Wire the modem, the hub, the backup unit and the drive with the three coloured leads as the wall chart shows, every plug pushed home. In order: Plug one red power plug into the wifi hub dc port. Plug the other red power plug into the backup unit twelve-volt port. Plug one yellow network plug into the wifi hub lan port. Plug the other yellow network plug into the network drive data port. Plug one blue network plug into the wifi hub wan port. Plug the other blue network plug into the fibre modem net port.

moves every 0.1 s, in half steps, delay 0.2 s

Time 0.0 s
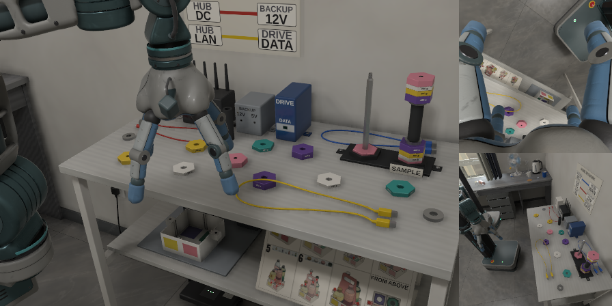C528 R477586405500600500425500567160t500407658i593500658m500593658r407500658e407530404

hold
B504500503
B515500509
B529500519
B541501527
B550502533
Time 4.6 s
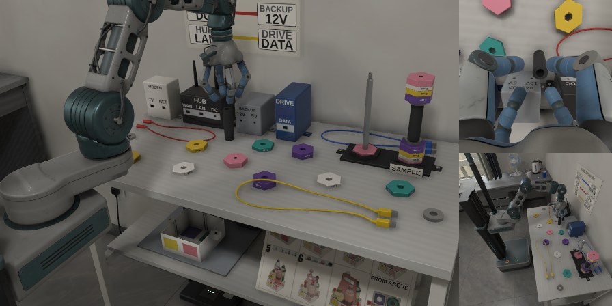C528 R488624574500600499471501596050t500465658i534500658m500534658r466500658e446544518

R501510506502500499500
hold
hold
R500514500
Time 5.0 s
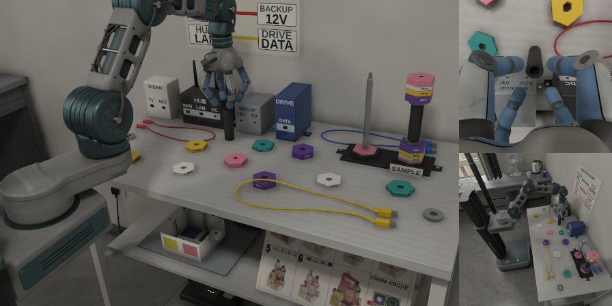C528 R488627576500600500471500596050t500465658i535500658m500534658r465500658e447546520

R500528500
R500536500
R500536500
R502536499
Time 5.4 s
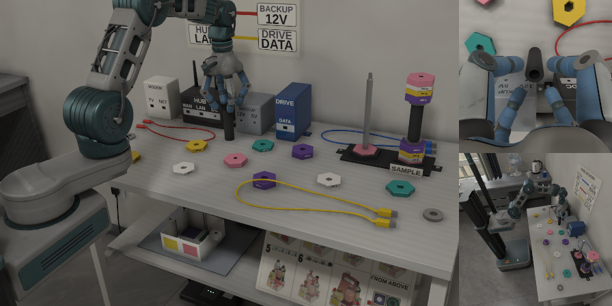C528 R488631576500600500471500596050t500465658i535500658m500534658r465500658e447546520

R502532499
R500520500
hold
hold
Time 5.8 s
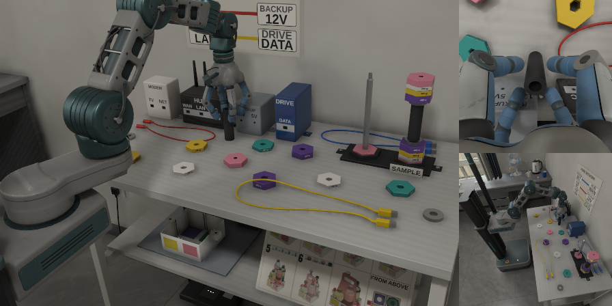C528 R488639576500600500471500596050t500465658i535500658m500534658r465500658e448548522

hold
Rt500506500i494500500m500494500r506500500
Rt500512500i488500500m500488500r512500500
Rt500512500i488500500m500488500r512500500
Rt500505498i493500497m500492497r507500497
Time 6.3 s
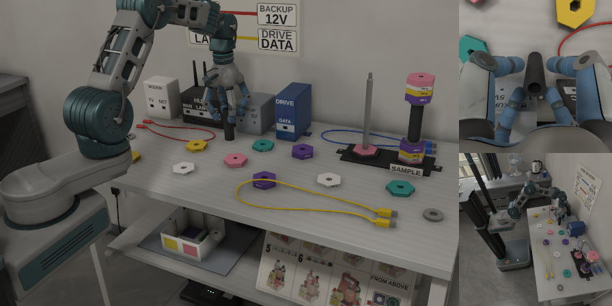C528 R488639576500600500471500596045t500468658i533500658m500532658r468500658e448548522

Rt500515493i477500489m500477489r523500489
Rt500518491i473500485m500472485r527500485
R500496498t500521489i469500482m500469482r530500482
R497478495t500526485i462500474m500462474r538500474
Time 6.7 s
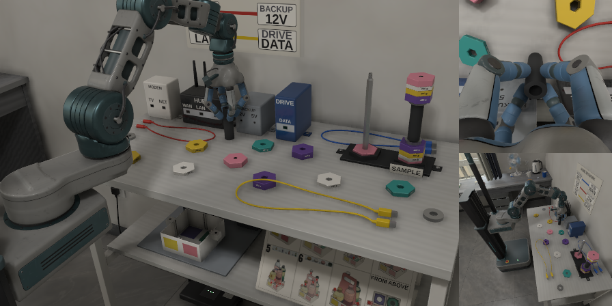C528 R488639576500600500471500596024t500478656i521500656m500521656r479500655e448548522

R496458491500502500500i463500475m500463474r537500475
R495448488t500524486i465500476m500465475r535500476
R496450491t500523487i466500477m500466476r534500477
R497470495t500522487i467500478m500466477r533500478
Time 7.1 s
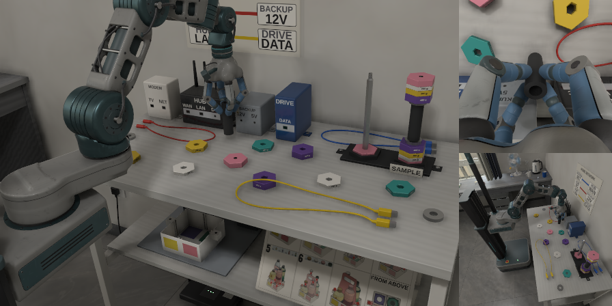C528 R488633575500600500472500596021t500480655i520500655m500520656r480500655e447546520

Rt500522488i467500479m500467478r533500479
Rr532500479
R500500500i468500480m500468479
R492498498t500521488
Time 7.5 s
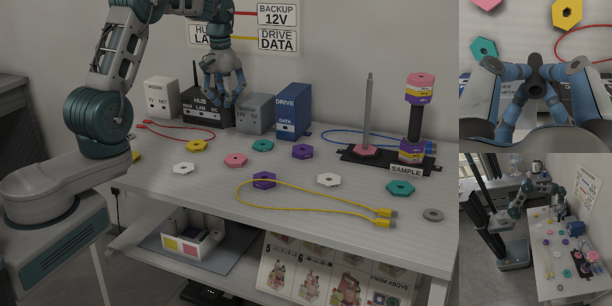C528 R487628574500600500472500596021t500480655i520500655m500520656r480500655e446544518

R455498491t500521489i469500480m500468480r531500480
R413500486
R393498483
R391498482
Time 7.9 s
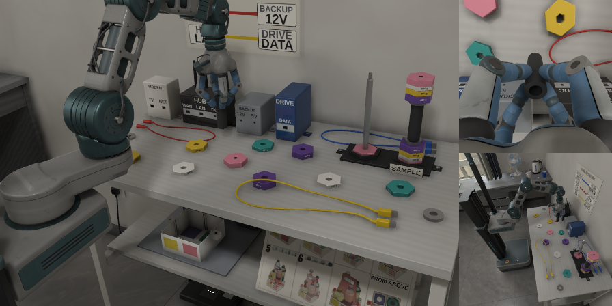C528 R481628573500600500472500596021t500480655i520500656m500520656r480500655e443542516

R393500483t500520489i470499481m500469480r530499481
R393498483i470499482m500470481r530499482
R393498483t500519490i471499482r529499482
R394500481i471499483r529499482
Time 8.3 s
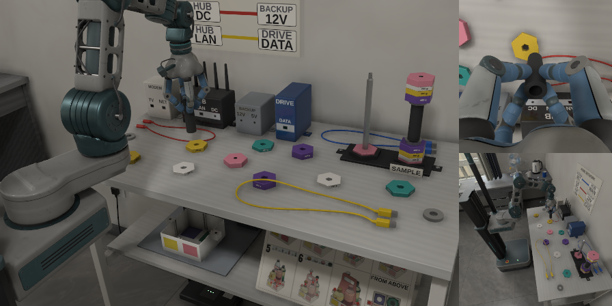C528 R457628569501600501472500596021t500480656i520500656m500520656r480500655e431535509

R394500481i471499483r529499482e464488469
R393498483
R395498483i471499483m500471482r529499482
R393500483
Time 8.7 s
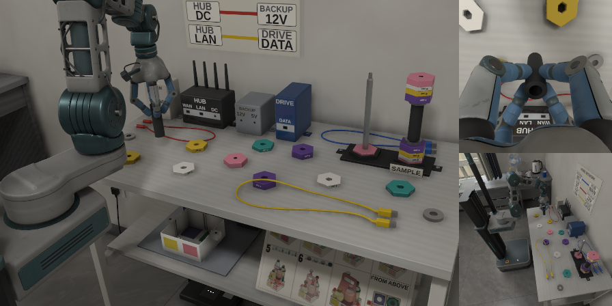C528 R431628564501600501472500596021t500480656i520500656m500520656r480500655e419531500

R393500483t500518490i472499483r528499483
R395500481
R397500482
R403502483
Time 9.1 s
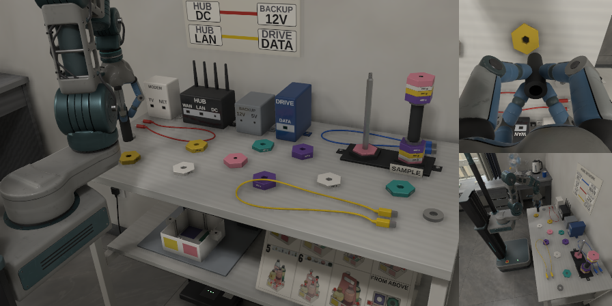C528 R411628560501600501472500596021t500480656i520500656m500520656r480500655e413530496

R423510488
R443520490
R468530495
R486536497
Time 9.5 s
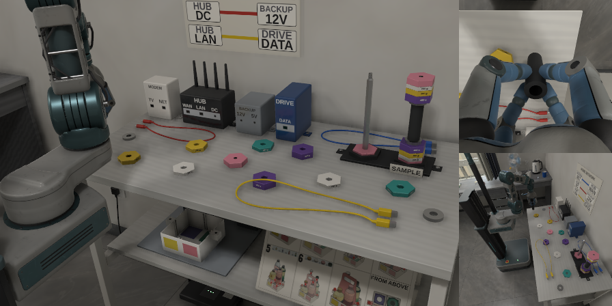C528 R392629557501600500472500596021t500480656i520500656m500520656r480500655e408530495

R496534501t500518491i472499483r528499483
R500530500i472499483r528499483
R500522500i472499483r528499483
R500514500i472499484r528499483
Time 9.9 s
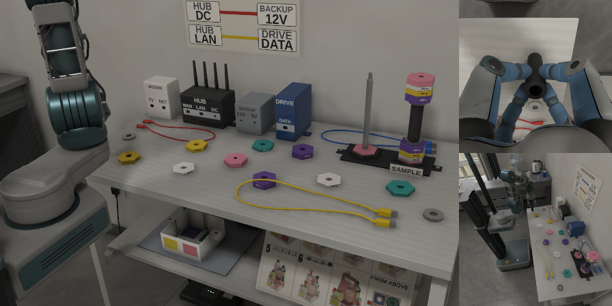C528 R389637556500600500472500596021t500480656i520500656m500520656r480500655e405530499

Ri472499484m500472483r528499483
R500502500i473499484r528499483
Ri473498484r528498484
Ri473498484r527498484
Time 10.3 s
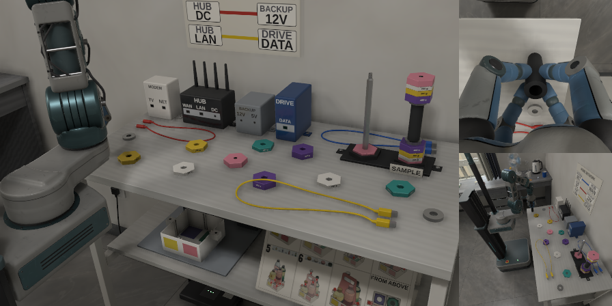C528 R389639556500600500472500596021t500479656i520500656m500520656r480500655e404530501

Rt500513494i479499489m500479489r521499489
Rt500505498i493500497m500493497r507500497
Rt500499500i501500500m500501500r499500500
Rt500497500i503500500m500503500r497500500
Rt500495500i505500500m500505500r495500500
Rt500489500i512500500m500512500r488500500
Rt500489501i511500501r489500501
Rt500493501i508500501m500508501r492500501
hold
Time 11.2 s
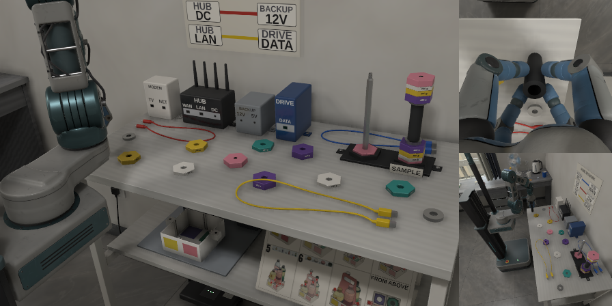C528 R389640556500600500472500596034t500473656i526500656m500526656r474500656e404530501

hold
R502496500
R502476500
R500454500
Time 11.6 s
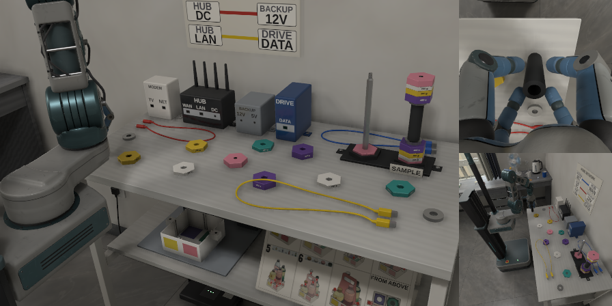C528 R389640556500600500472500596049t500466657i534500657m500534657r467500657e404530501

R500444498
R500446500
R500468500
R500490500
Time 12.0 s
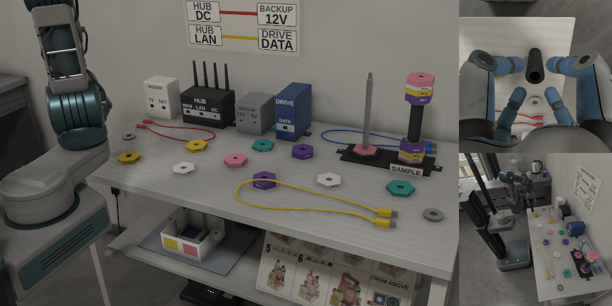C528 R389630556500600500472500596049t500466657i534500657m500534657r466500657e406530496

hold
hold
Rt500510500i503500500m500490500r509500501
Rt500512500
Rm500490500r519500492
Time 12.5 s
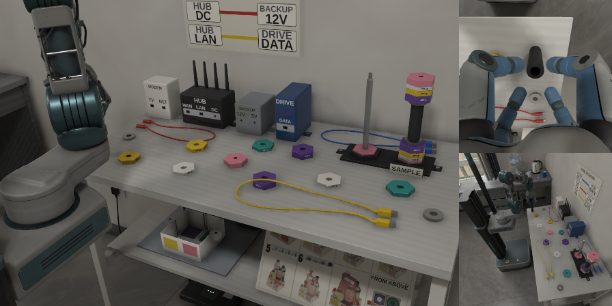C528 R389627556500600500472500596048t500466657i534500657m500534657r467500657e407530494

Rr519500492
Rm500497500r519500491
Rr517500489
Rr517500488
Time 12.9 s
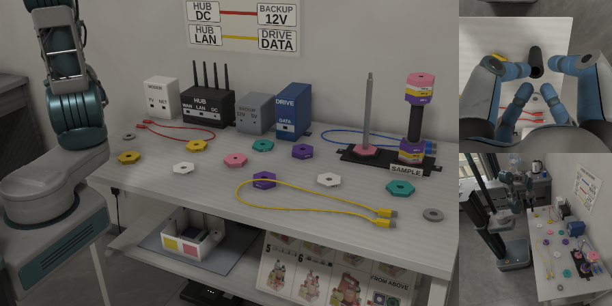C528 R389627556500600500472500596026t500478657i537500657m500523658r486500652e407530494

Rr516500487
Rr515500487
Rr513500486
Rr511500488
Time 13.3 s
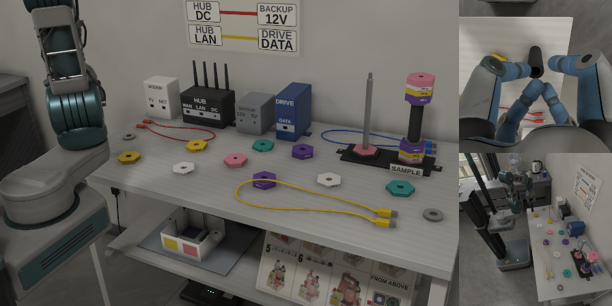C528 R389627556500600500472500596025t500478657i537500657m500522657r507500637e407530494

hold
R503498507500502500500r504500496
R523494540501516502500
R546492577503532507500
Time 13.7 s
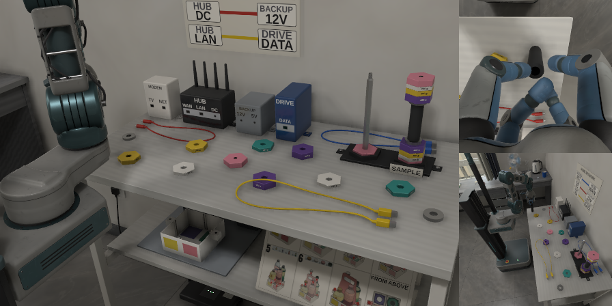C528 R389627556500600500472500596025t500478657i537500657m500522657r517500626e407530494

R558498594502540509500
R560506594503540507500
R558518594503540507500
R558528594502540509500
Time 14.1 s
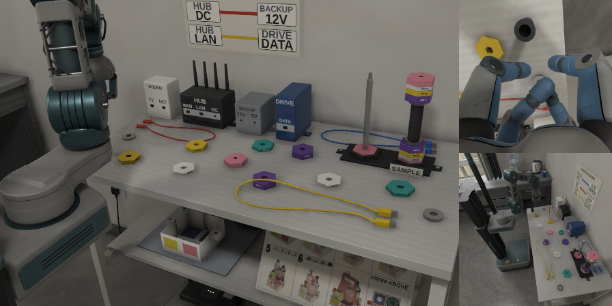C528 R398626573496600501495499600025t500478657i537500657m500522657r518500625e407530504

R556538591502538509500
R553546587503536507500
R549556581503534507500
R543564570503530507500
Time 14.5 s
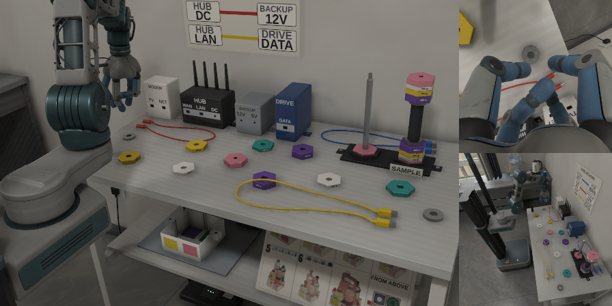C528 R410633593490599503524499597025t500478657i537500657m500522657r518500625e411536524

R529564550503522505500
R516556528503512503500
R505534514502506500500
R499512504
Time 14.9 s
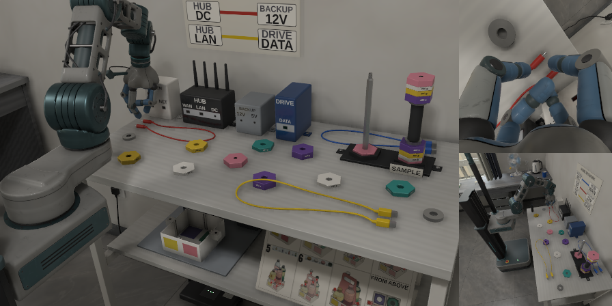C528 R418647606487599506543501590025t500478657i537500657m500522657r518500625e417548541

hold
hold
R505506489502496500500
R509514478502492500500
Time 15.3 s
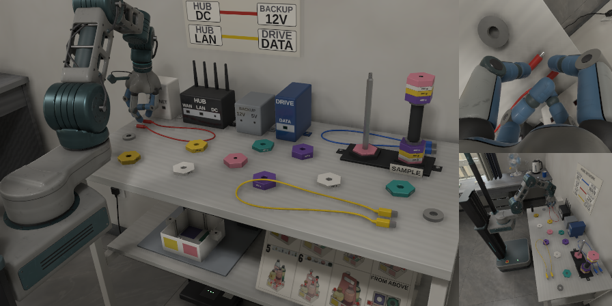C528 R418649607487599506544500590025t500478657i537500657m500522657r518500625e417549542

R509518481
R504518493
R499518498
R498514500
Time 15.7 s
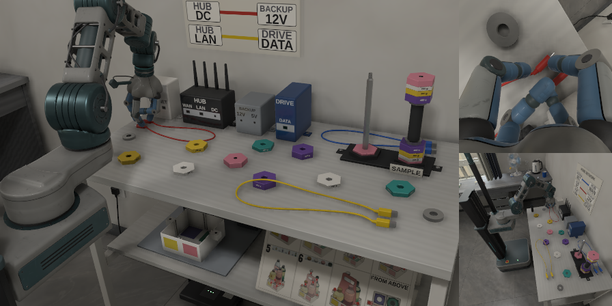C528 R420652604486599507541500591025t500478657i537500657m500522657r518500625e418548540

R498510501
R495508503
R493506503
R493506503i501500501
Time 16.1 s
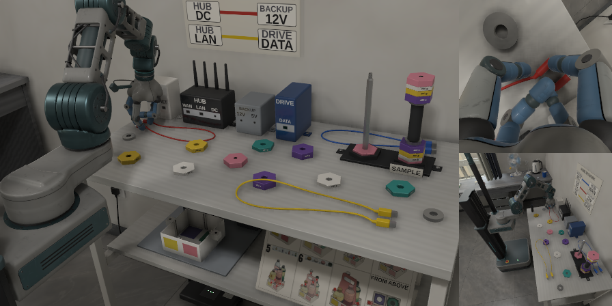C528 R419655604486599507541500591025t500478657i536500657m500522657r518500625e418549542

Ri503500502
Ri504500503
Ri504500503
hold
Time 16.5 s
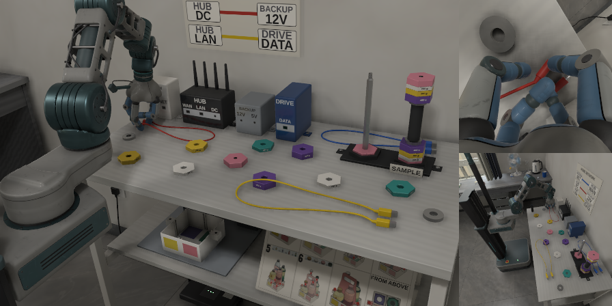C528 R418655605486599507541499591025t500478657i537500657m500522657r518500625e418549542

Rt500502500i502500501m500498500r498500504
Rt500516499i499500499m500491500r494500510
R500502498i496500497r494500510
Ri496500497m500492500r494500509
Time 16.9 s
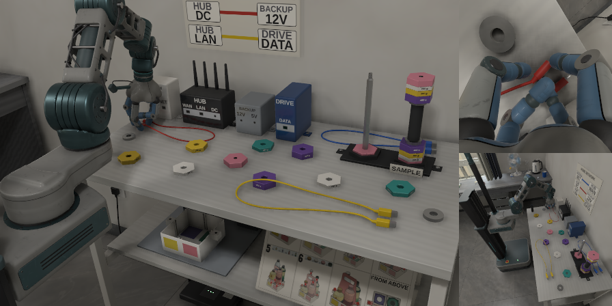C528 R418655605486599507541500591023t500479657i540500660m500521658r517500627e418549542

Rt500506499i496500497m500491500r495500508
Rt500506497i495500497r496500507
Rt500508496m500489498r496500507
Rt500508494i498500500r497500504
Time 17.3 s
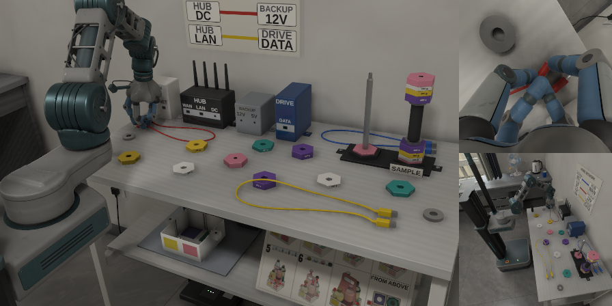C528 R418655605487599507541499591004t500492657i536500656m500515659r511500638e418549542

Rt500508494i501500502
Rt500507493i504500503
R498504500t500504496i505500503m500492497
Rt500502499i506500503
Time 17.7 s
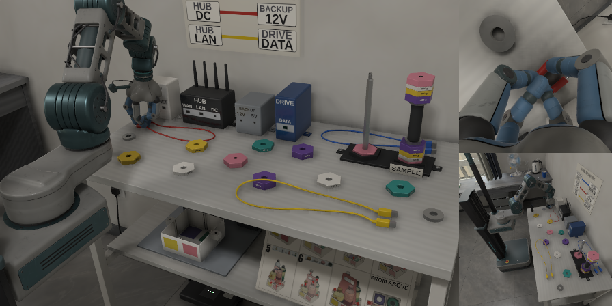C528 R418655605486599507541499591000t500494655i533500656m500511660r511500640e418549542

Rt500501501i508500504m500492497
Rt500499502i509500503m500495499r499500500
Rt500481503i508500502m500509501r506500492
Rt500488498i502500500m500509501
